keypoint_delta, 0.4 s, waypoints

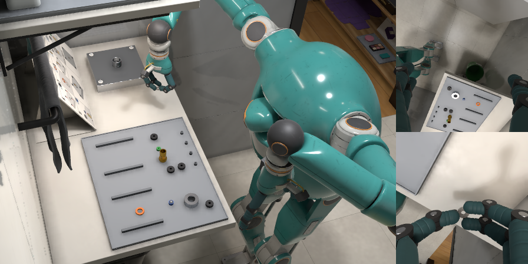R -52 1268 1353, 0 100 0, -85 0 53, 3, tips 0 -12 129, 12 10 131, -12 6 130. L 222 1030 728, 1 100 0, -76 1 -65, 126, tips 0 75 145, 12 -74 147, -12 -74 147. Base. Camera 1350, 5 74 68, 100 -6 0

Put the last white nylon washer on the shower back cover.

R450505598497499503505499498t500502499i500497498m500500499 L500500500500500500500500500 B500500500
